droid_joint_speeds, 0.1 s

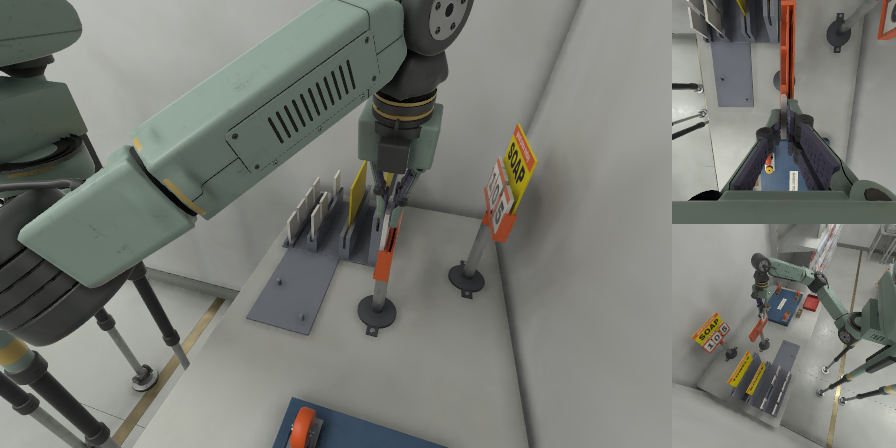R joints 40 110 -66 80 -65 106 -38, 746 73 310, 1 21 -98, 100 -3 0, 6. Torso joints 619. Base. Camera 760 -304 562, -19 77 -61, 97 25 2

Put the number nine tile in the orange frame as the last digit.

[0.07, -0.14, -0.07, 0.21, -0.08, -0.14, 0.04, 1.00, 0.000, 0.000, 0.000, 0.00]
